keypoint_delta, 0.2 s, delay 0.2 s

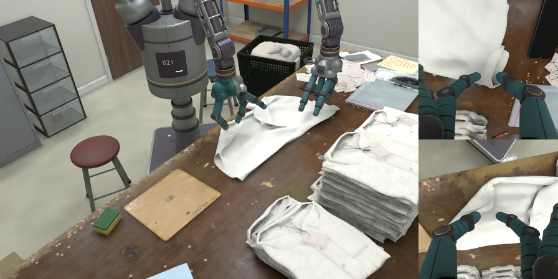R 1 993 1456, 3 100 -1, 81 -2 59, 42, tips 0 -36 232, 37 165 206, 0 34 235, -37 164 206. L 457 1025 1627, -2 100 -3, 63 4 77, 42, tips 0 36 232, 37 -164 206, 0 -34 234, -37 -164 207. Camera 1851, -6 60 80, 99 10 0

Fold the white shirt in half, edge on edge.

R499500500504499503497500498t500500500i500500500m500500500r500500500 L499516499501501500502501500t500500500i500499500m500500500r500499500
